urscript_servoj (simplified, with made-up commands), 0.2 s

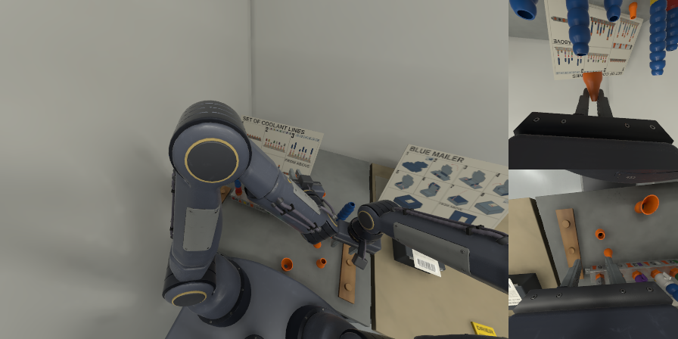R joints -14 14 1 130 -29 45 37, 321 -165 152, 0 0 -100, 0 100 0, 45. L joints -52 35 1 122 -95 81 130, 444 54 293, 86 42 -29, -39 91 15, 13. Torso joints 581. Base. Camera 44 30 742, 60 27 -75, 40 -92 0
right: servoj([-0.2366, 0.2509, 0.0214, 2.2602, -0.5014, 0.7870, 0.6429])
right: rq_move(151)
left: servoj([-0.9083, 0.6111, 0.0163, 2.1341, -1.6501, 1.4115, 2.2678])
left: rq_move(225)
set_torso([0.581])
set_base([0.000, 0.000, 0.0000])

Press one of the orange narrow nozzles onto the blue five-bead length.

right: servoj([-0.2360, 0.2508, 0.0215, 2.2604, -0.5004, 0.7865, 0.6417])
left: servoj([-0.9317, 0.6843, 0.0129, 2.0972, -1.6405, 1.4600, 2.3035])
left: rq_move(255)
set_base([0.000, 0.000, 0.0003])
